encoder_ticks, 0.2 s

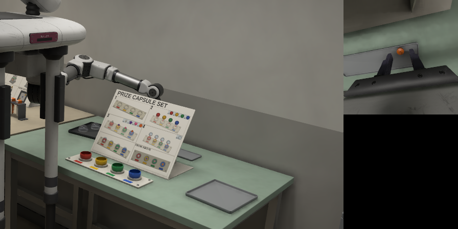R joints -17 99 101 99 83 78 -75, 683 -269 904, 0 1 -100, 11 99 1, 46. Torso joints 665. Base. Camera -1244 -1270 1610, 87 41 -26, 45 -89 10
1853,3179,3194,3180,2987,2940,1199,46,665,0,0,2048

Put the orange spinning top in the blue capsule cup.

1858,3168,3206,3178,2999,2929,1196,19,665,0,0,2048
